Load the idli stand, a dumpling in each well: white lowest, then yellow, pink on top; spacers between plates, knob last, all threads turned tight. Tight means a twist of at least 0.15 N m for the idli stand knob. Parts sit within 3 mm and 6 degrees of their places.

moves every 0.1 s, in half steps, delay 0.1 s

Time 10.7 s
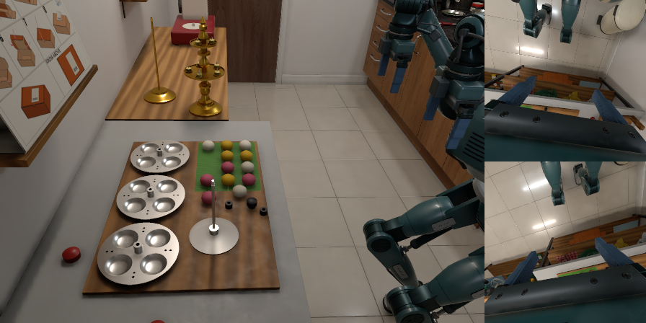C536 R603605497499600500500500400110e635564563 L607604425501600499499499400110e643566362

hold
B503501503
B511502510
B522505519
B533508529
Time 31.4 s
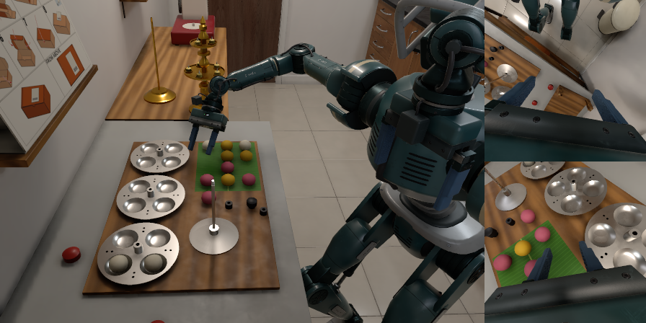C536 R467665498474573437408500538052e554611554 L563589361501600500545499411110e624551321

R516510596500508500500e538514509
R510506569500506500500
R506504543500504500500
R502502517
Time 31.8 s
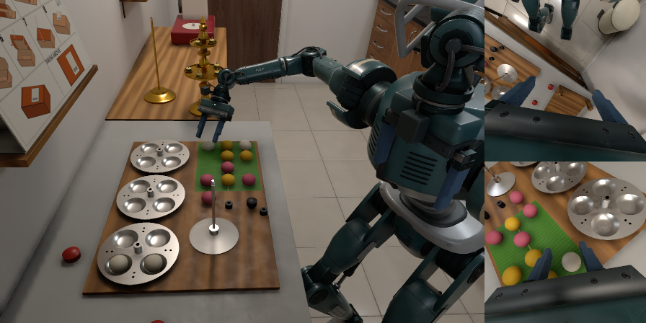C536 R470667517470573438410500543052e561613555 L564589361501600500545499411110e624551321

hold
hold
hold
R500514500
R500528500
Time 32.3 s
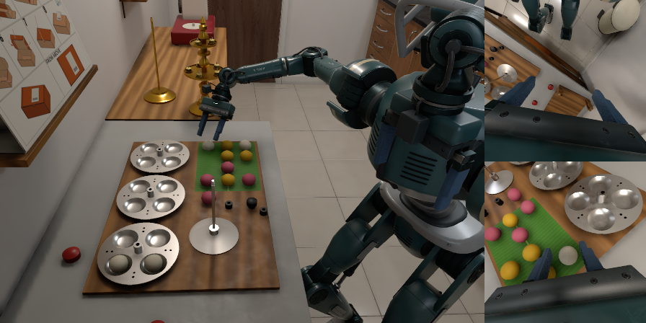C536 R471668518470573438410500544052e561613555 L564589361501600500545499411110e624551321

R500532500
R500530500
R500518500501500499500
hold
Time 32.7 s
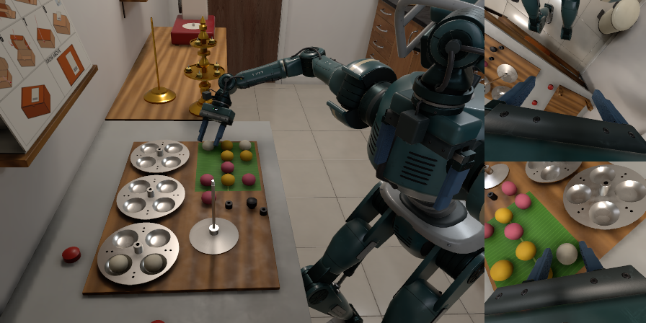C536 R471674518470573438410500544052e559613555 L563589361501600500545499411110e624551321

hold
R500500500
R500500500500500500482
hold
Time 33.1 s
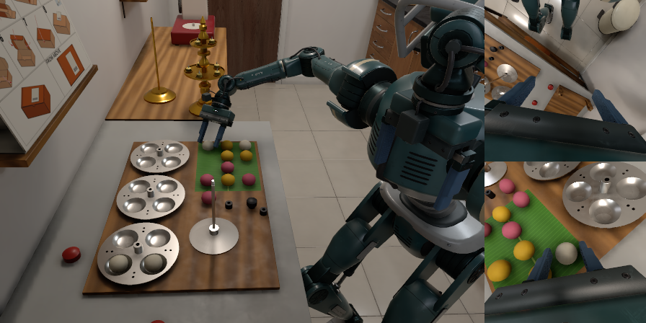C536 R470675518470573439410500544049e559613555 L563589361501600500545499411110e624551321

hold
hold
R500498500
R499482496
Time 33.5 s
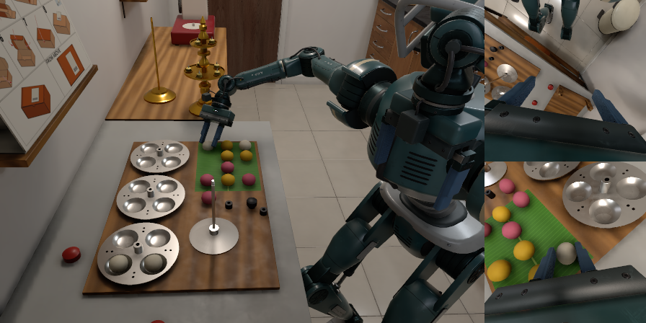C536 R470674518470573439410500544037e559613555 L563589361501600500545499411110e624551321

R494466487
R484462458500502500500
R472466426
R464476409500504500500
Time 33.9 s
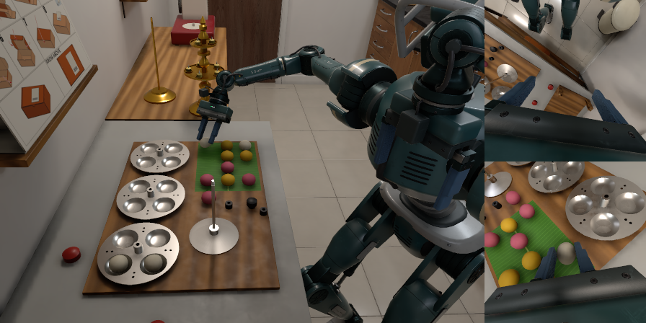C536 R467667509470573439410500544035e556611554 L564589361501600500545499411110e624551321

R463486402
R463492402500504500500
R460492401
R462492400500504500500
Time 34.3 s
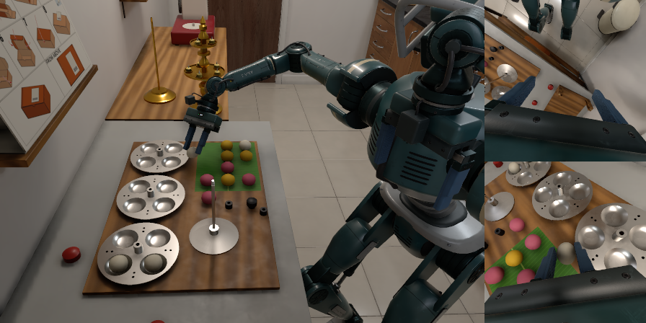C536 R458664487469574440412500547035e543607549 L563589361501600500545499411110e624551321

R462492400
R462496403500504500500
R462498403
R463498402499504501500e433482439
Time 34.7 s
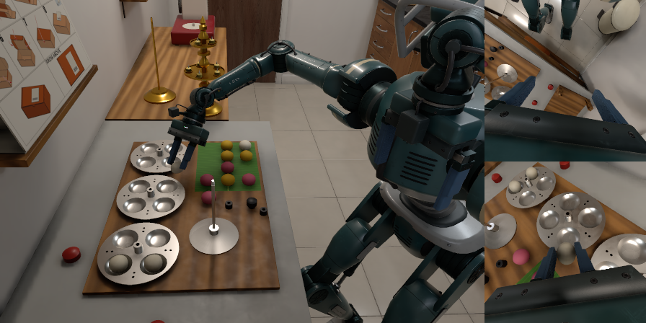C536 R450663465467574441413501549035e527604539 L563589361501600500545499411110e624551321

R462500403e432482432
R460502401501504501500e436482426
R463506402501504501500e439490420
R462506400500504500500e447492416
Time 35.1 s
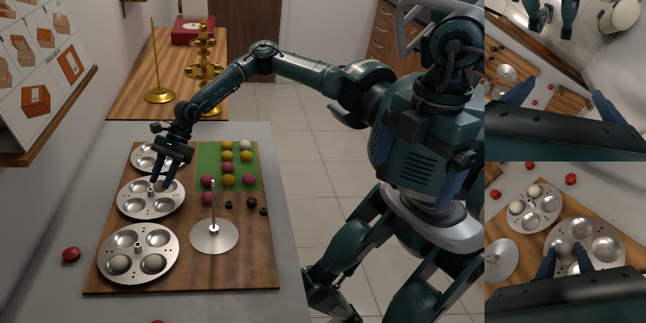C536 R441664443465574442414500551035e513600523 L563589361501600500545499411110e624551321

R462508403500504500500e450494408
R462510403500504500500
R462510406500504500500
R464514409499504501500
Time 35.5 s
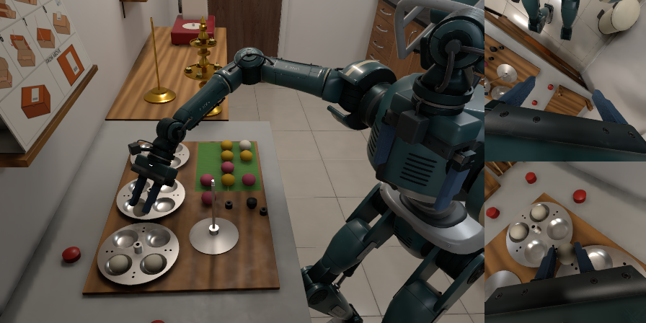C536 R432666421464574443416501554035e503601502 L563589361501600500545499411110e624551321

R469524420
R479532449500502500500
R490534480
R497522497
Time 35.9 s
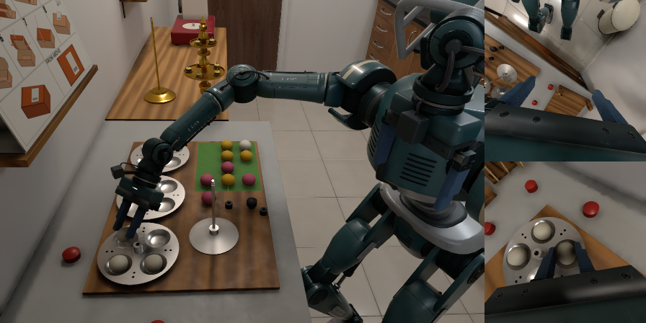C536 R428672409464574443417501555035e500607488 L563589361501600500545499411110e624551321

hold
hold
hold
R499500501500500500517
hold
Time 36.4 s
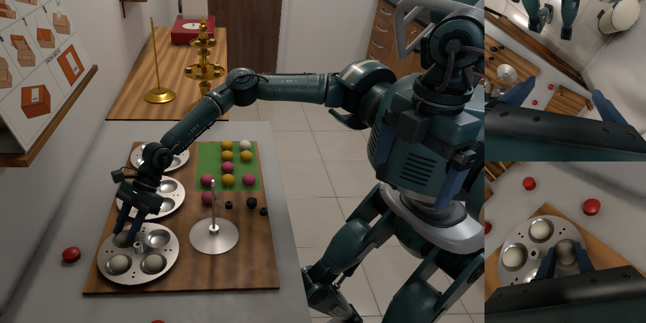C536 R428673409463574443417501555036e500608488 L563589361501600500545499411110e624551321

hold
hold
R501490501
R504472504
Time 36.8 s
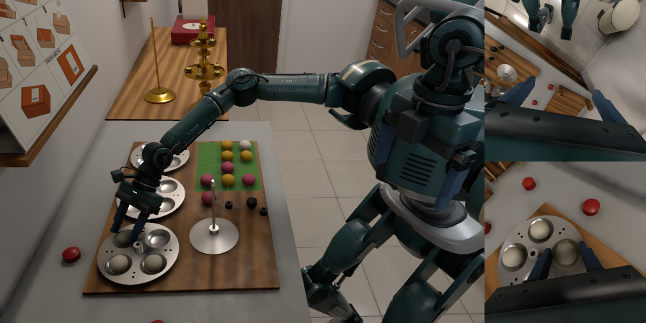C536 R427673409464574443417501555052e500607488 L563589361501600500545499411110e624551321

R517462525500496500500
R536466556501490501500
R551478578500488500500
R559492584500486500500
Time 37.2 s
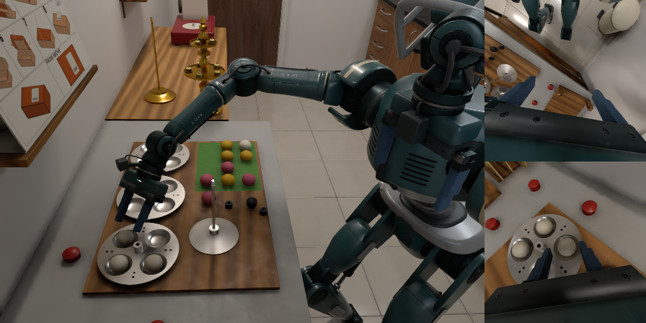C536 R433666417465574442414500551052e503601503 L563589361501600500545499411110e624551321

R560502586500484500500
R560502588500484500500
R561502590499484499500
R560502588499484499500e558506583
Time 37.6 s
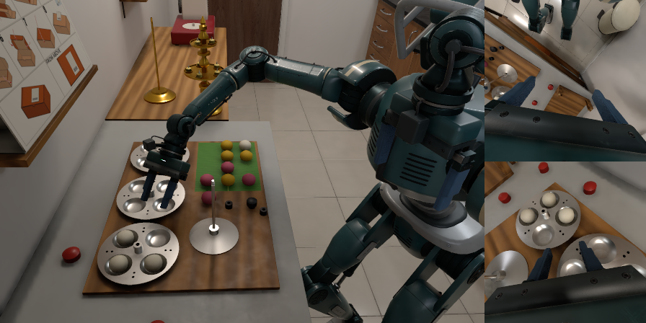C536 R446665436471573438409500542052e513603524 L563589361501600500545499411110e624551321

R560504588501484499500
R560502588501484499500
R560502588500484500500
R560502588500484500500
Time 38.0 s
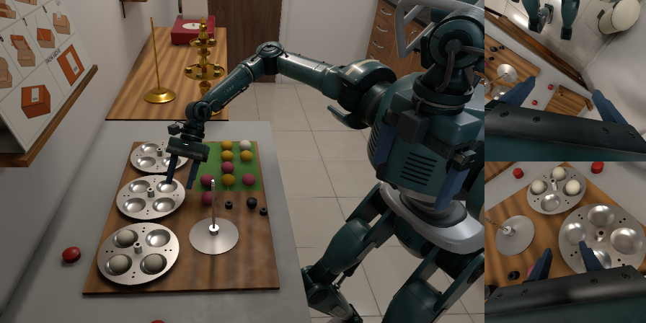C536 R459666456479574436405500531052e528605540 L563589361501600500545499411110e624551321

R559502587500484500500
R559502587499484499500
R560502588499484499500
R560502588501484499500e575514533
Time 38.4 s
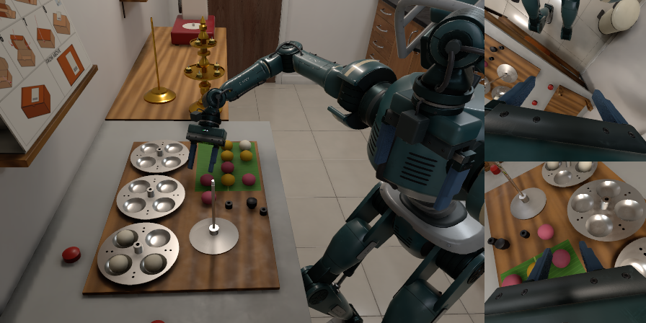C536 R473666475486573433402499519052e545607550 L563589361501600500545499411110e624551321

R559502590501484499500e573516528
R559502587500486500500e571512522
R559502587500486500500e566512517
R559502590500484500500
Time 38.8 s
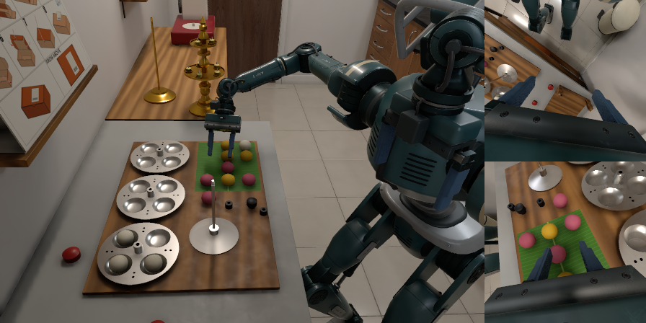C536 R486667495494573432400499508052e561610555 L563589361501600500545499411110e624551321

R557502588500484500500
R559502587501486499500
R552502577501488499500
R536502556500490500500e525506501
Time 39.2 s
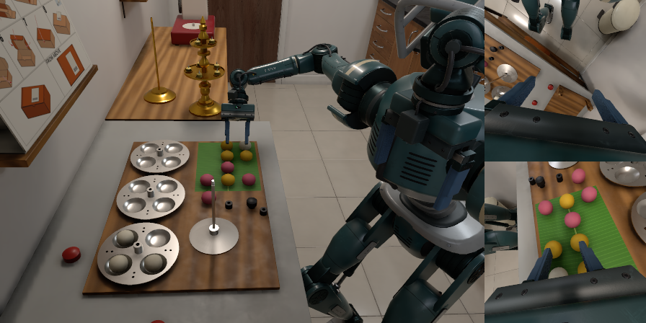C536 R499667514501573432400498497052e573611557 L563589361501600500545499411110e624551321

R522502534e511506501
R508502515501496499500e503502500
R500500503501498499500
R499500499
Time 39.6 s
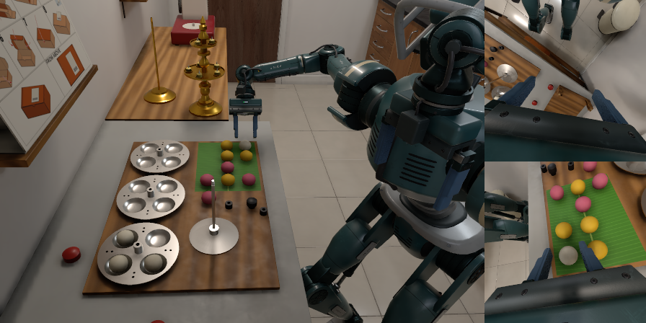C536 R503667520504574432400499493052e575611557 L564589361501600500545499411110e624552321

hold
R500508500
R500522500
R500530500
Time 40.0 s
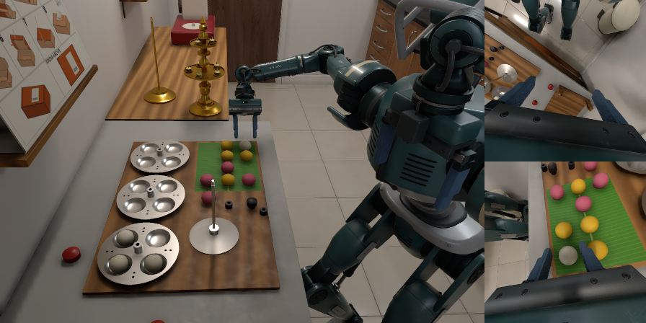C536 R503669520504574432400499493052e574611557 L564589361501600500545499411110e624552321

R500532500
R500526500
hold
hold
